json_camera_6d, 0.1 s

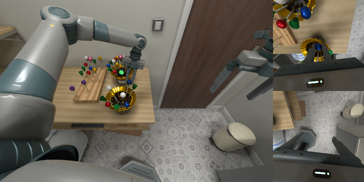R 395 7 418, 0 66 75, 96 21 -19, 128. L -50 -61 692, -24 80 56, 97 20 12, 28. Base. Camera 643, 0 -67 -75
{"right": {"position": [0.395, 0.007, 0.418], "rotation": [0.280, -0.719, 0.636, 0.960, 0.210, -0.185], "gripper": 0.128}, "left": {"position": [-0.050, -0.061, 0.692], "rotation": [0.013, -0.571, 0.821, 0.972, 0.201, 0.124], "gripper": 0.028}, "base": [0.000, 0.000, 0.000]}

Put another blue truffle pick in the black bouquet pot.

{"right": {"position": [0.395, 0.007, 0.418], "rotation": [0.280, -0.720, 0.636, 0.960, 0.210, -0.185], "gripper": 0.128}, "left": {"position": [-0.050, -0.061, 0.692], "rotation": [0.013, -0.571, 0.821, 0.972, 0.201, 0.124], "gripper": 0.039}, "base": [0.000, 0.000, 0.000]}
